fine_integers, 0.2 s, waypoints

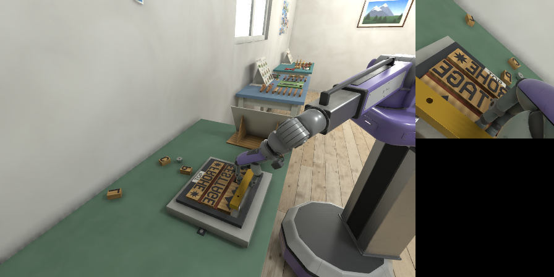R 630 366 90, 1 0 -100, 94 -34 0, 20, tips 15 27 122, 24 62 122, 5 62 123, -8 29 64, -17 31 57. Base. Camera 686 889 536, 11 -87 -48, -99 -12 -1
62957,36598,9036,25725,18027,99,2020,1493,2671,12199,2352,6187,12250,538,6195,12268,-782,2897,6412,-1711,3124,5657,0,0,0

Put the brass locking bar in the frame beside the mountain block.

62712,36584,8675,25776,18061,10,567,1831,5622,10974,2137,4776,11864,510,4736,11559,-806,2928,6280,-1662,3124,5731,7,3,0
